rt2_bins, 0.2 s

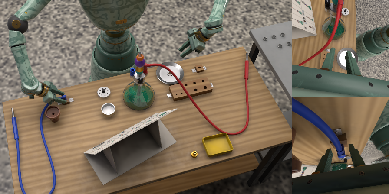R 390 -389 42, 1 64 -77, -100 0 -2, 43. L 468 217 293, -10 -60 -79, -99 16 0, 27. Base. Camera 1537 -361 1719, -51 19 -84, 31 95 3

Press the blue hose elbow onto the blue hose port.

0 128 128 127 128 128 128 156 128 128 128 128 128 128 191 128 128 128
